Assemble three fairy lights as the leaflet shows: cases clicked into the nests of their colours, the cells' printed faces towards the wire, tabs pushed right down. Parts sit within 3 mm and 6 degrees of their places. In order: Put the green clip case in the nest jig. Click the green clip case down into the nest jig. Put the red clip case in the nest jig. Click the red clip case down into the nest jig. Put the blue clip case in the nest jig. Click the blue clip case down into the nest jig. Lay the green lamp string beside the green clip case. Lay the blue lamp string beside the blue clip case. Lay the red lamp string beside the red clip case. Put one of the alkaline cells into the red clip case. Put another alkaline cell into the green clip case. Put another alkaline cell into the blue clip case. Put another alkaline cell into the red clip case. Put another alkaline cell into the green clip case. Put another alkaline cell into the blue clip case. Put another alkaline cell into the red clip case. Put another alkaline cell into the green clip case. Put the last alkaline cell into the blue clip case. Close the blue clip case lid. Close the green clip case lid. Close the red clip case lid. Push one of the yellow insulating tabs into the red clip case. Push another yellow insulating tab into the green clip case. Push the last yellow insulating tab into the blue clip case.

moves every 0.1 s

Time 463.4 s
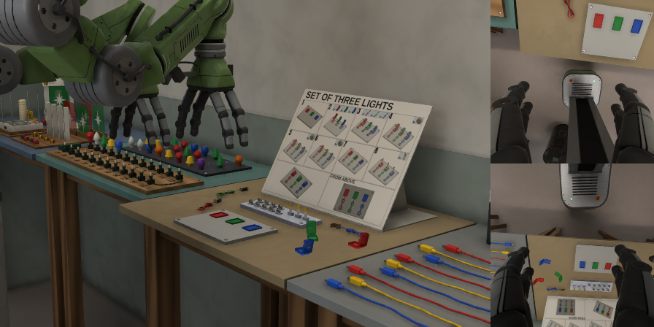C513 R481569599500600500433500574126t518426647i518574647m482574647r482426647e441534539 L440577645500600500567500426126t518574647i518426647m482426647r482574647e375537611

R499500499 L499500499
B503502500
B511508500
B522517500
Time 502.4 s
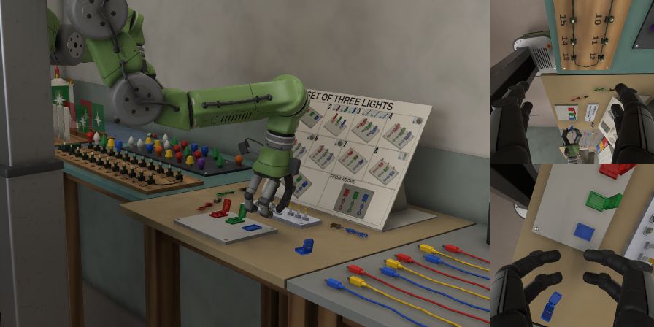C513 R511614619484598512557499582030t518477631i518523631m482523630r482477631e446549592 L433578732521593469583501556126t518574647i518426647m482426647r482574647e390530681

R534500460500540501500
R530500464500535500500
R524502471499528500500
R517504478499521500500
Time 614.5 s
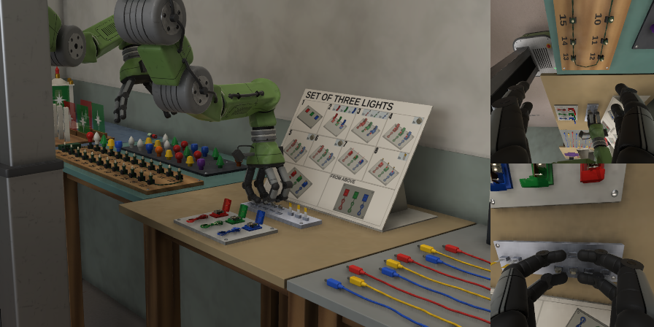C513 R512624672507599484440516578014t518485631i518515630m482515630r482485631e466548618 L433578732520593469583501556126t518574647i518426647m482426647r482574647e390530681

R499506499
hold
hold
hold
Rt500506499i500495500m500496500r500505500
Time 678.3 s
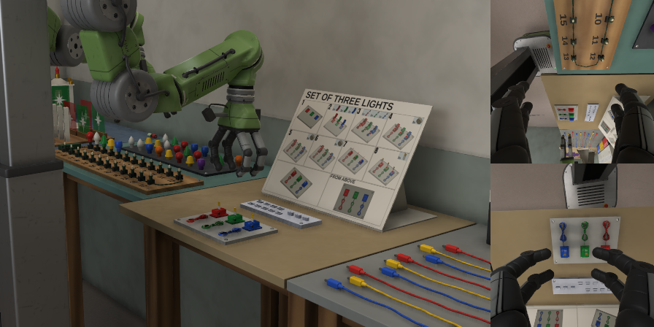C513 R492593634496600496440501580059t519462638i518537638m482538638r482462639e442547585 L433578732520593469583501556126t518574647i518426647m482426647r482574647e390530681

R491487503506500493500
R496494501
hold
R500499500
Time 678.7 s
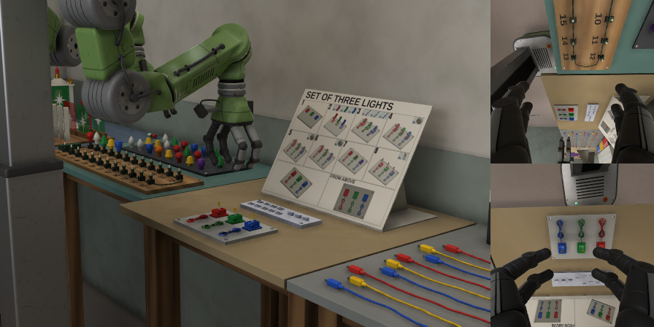C513 R491591635500600500440500580060t518462639i518538639m482538639r482462639e439547582 L433578732520593469583501556126t518574647i518426647m482426647r482574647e390530681

hold
hold
hold
hold
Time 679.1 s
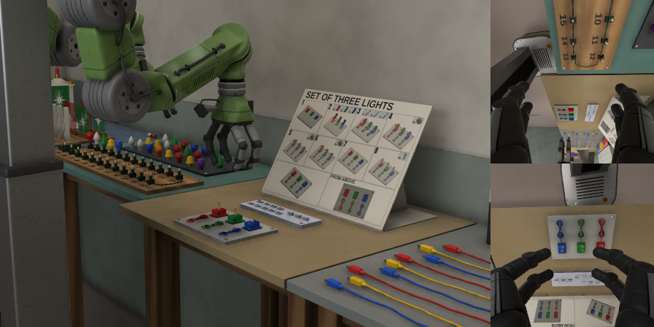C513 R491591635500600500440500580060t518462639i518538639m482538639r482462639e439547582 L433578732520593469583501556126t518574647i518426647m482426647r482574647e390530681

hold
hold
hold
hold
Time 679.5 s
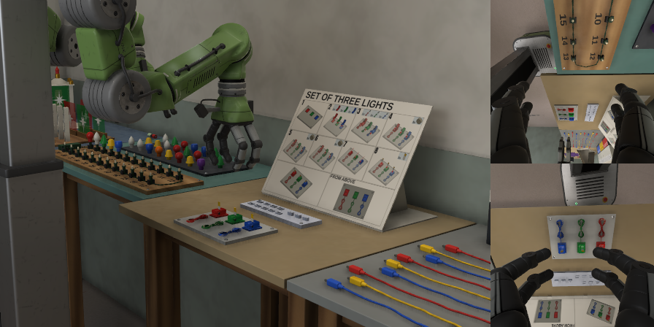C513 R491591635500600500440500580060t518462639i518538639m482538639r482462639e439547582 L433578732520593469583501556126t518574647i518426647m482426647r482574647e390530681

done
